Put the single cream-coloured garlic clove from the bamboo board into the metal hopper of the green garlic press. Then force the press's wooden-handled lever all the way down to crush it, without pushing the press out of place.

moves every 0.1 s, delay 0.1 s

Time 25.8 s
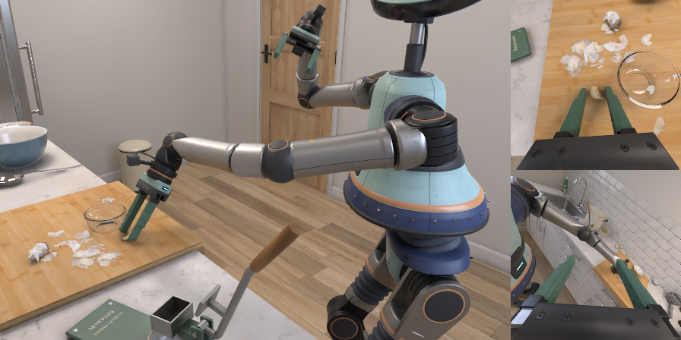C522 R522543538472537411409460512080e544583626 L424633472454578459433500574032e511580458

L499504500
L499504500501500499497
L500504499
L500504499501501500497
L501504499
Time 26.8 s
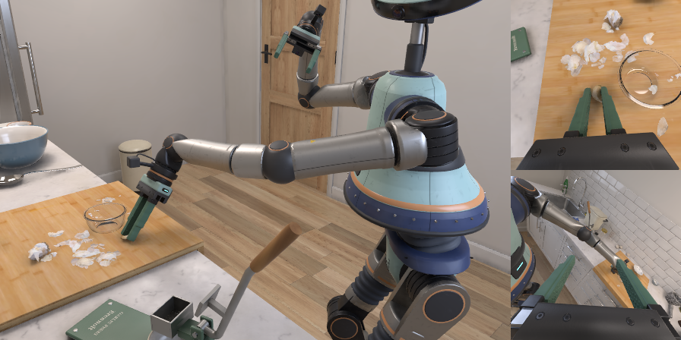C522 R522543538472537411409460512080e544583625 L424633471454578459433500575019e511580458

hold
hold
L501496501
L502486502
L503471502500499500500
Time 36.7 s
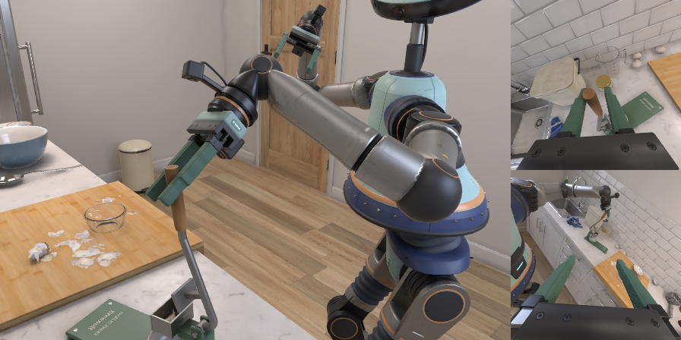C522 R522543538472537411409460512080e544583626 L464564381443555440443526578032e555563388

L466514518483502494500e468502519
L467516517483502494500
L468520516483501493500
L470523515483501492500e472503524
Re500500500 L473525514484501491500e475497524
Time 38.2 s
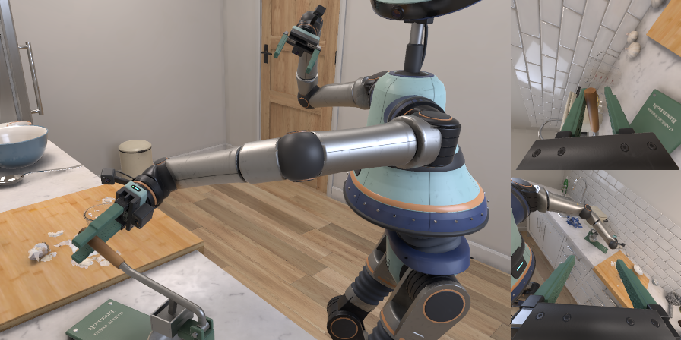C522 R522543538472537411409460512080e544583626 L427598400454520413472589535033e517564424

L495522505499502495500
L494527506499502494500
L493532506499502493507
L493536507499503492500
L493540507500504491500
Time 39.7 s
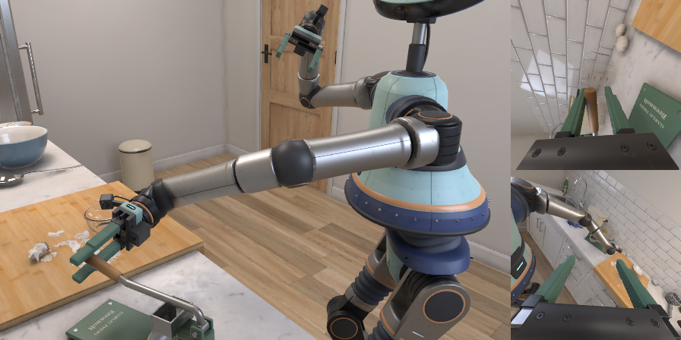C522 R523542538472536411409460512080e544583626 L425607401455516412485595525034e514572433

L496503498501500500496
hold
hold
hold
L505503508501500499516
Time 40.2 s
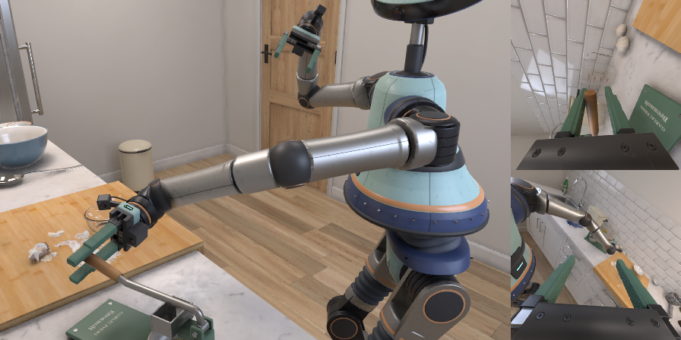C522 R522542538472537411409460512080e544583625 L424607400455516412484595526034e514571433

L511501517
R500501500 L517494527
L520490534
Re500502500 L521485539500500500500e499480503
L521481538501500500500e499476506
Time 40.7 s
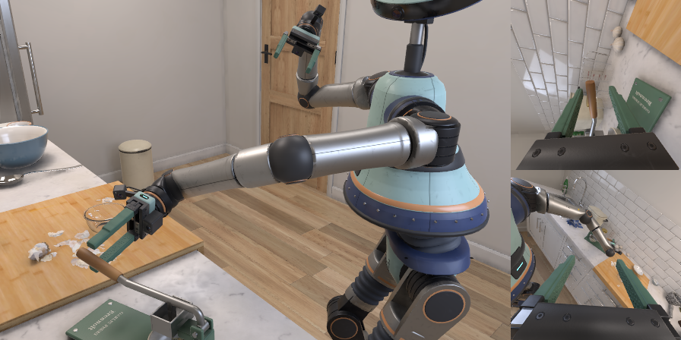C522 R522543538472537411409460512080e544583625 L430606411455517412485595527050e514567431

L517482530507500501500
L512485523514501503500
L509486519517501503500e506478491
L509486519517501503500e506477493
L508487517515501503500e506486491
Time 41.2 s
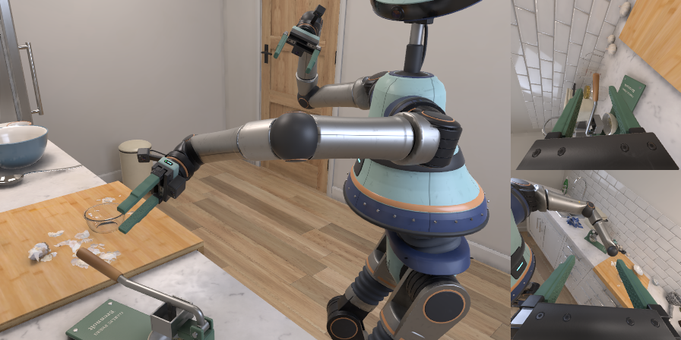C522 R522543537472537411409460512080e544583625 L438597427453530417483589543050e516556429

L507489514513501502500e506492490
L504492510509501502500
L503496507506501501500
L501498504
L500499501501500500500
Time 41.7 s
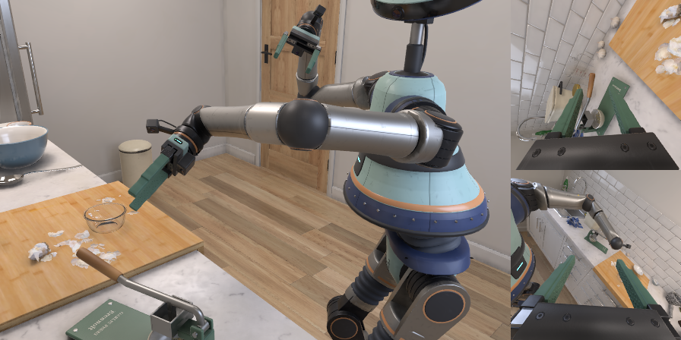C522 R522543538472537411409460512080e544583625 L441591434449545426480577561050e518551425

L500500500
hold
hold
hold
hold
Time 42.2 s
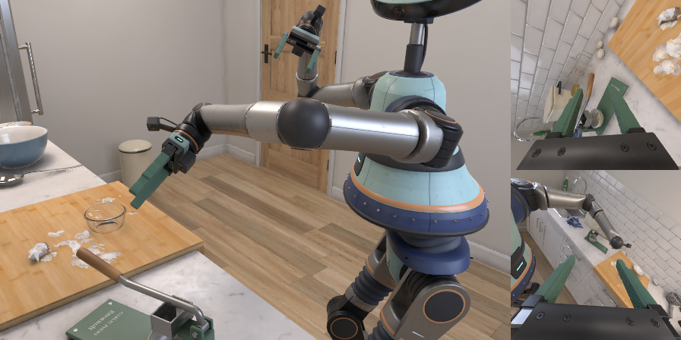C522 R522543538472537411409460512080e544583625 L441591434449546427480577561050e519550425

hold
hold
hold
hold
hold
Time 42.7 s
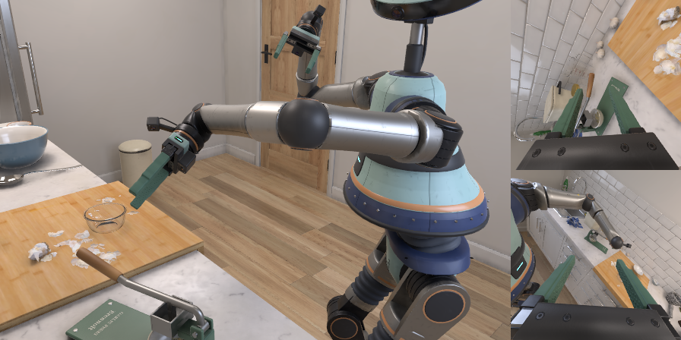C522 R522543538472537411409460512080e544583625 L441591434449546427480577561050e519550425

done
